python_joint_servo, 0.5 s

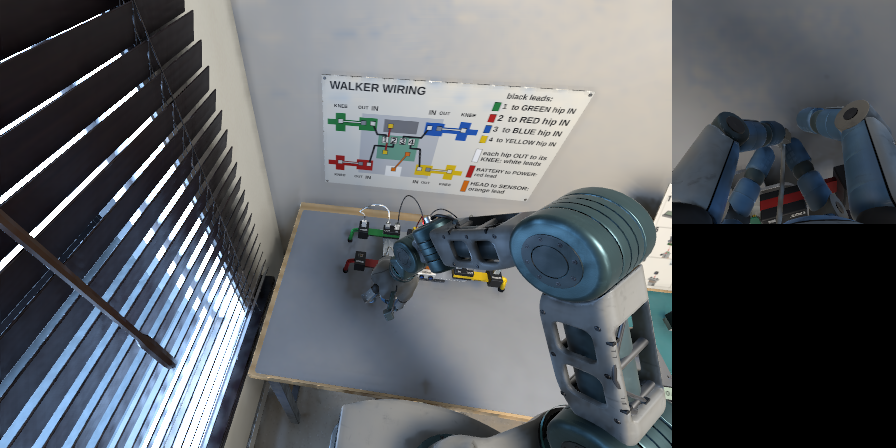R joints 62 -105 33 114 0 19 4, 445 136 71, 17 16 -97, 76 60 23, 2, tips 0 -12 156, 29 0 159, 0 10 157, -27 0 160. Torso joints 577. Base. Camera 16 178 805, 65 13 -75, 19 -98 0
arm.servo_j([1.089, -1.827, 0.579, 1.995, -0.007, 0.333, 0.070])
arm.gripper.move(0.002)
arm.move_thumb(0.000, -0.012, 0.156)
arm.move_index(0.029, 0.000, 0.159)
arm.move_middle(0.000, 0.010, 0.157)
arm.move_ring(-0.027, 0.000, 0.160)
torso.move(0.577)
base.move(0.000, 0.000, 0.000)

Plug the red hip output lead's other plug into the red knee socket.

arm.servo_j([0.831, -1.617, 0.591, 1.648, 0.008, 0.893, 0.451])
arm.gripper.move(0.000)
arm.move_thumb(0.000, 0.007, 0.144)
arm.move_index(0.030, 0.000, 0.159)
arm.move_middle(0.000, -0.022, 0.133)
